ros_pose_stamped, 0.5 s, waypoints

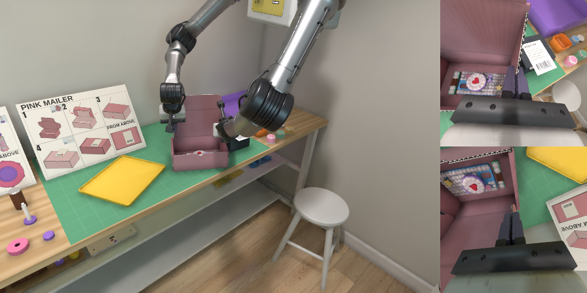R 395 -103 170, -5 -32 -95, 99 -13 -1, 2. L 198 -59 150, -20 -85 -49, -97 23 -1, 2. Base. Camera 557 866 664, -30 -80 -51, -94 34 3
right_pose: {position: {x: 0.3952, y: -0.1027, z: 0.1705}, orientation: {x: 0.740, y: 0.653, z: -0.126, w: 0.105}}
right_gripper: {position: 0.0023}
left_pose: {position: {x: 0.1976, y: -0.0585, z: 0.1500}, orientation: {x: 0.532, y: -0.678, z: 0.316, w: 0.396}}
left_gripper: {position: 0.0023}
base: {forward: 0.0000, left: 0.0000, turn_left: 0.000}

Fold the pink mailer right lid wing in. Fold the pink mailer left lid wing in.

right_pose: {position: {x: 0.4014, y: -0.0771, z: 0.1388}, orientation: {x: 0.724, y: 0.605, z: -0.252, w: 0.214}}
right_gripper: {position: 0.0203}
left_pose: {position: {x: 0.1958, y: -0.0371, z: 0.1155}, orientation: {x: 0.491, y: -0.585, z: 0.411, w: 0.497}}
left_gripper: {position: 0.0003}
base: {forward: -0.0001, left: 0.0001, turn_left: -0.001}
